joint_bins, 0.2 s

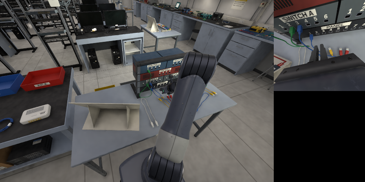R joints 43 45 90 70 36 -109, 543 -288 135, 69 10 -72, 16 -99 0, 9. Torso joints 525. Base. Head -20 45. Camera 17 124 753, 66 -24 -71, -34 -94 0

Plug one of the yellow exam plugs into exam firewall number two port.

139 149 115 131 138 108 21 128 128 128 128 128 128
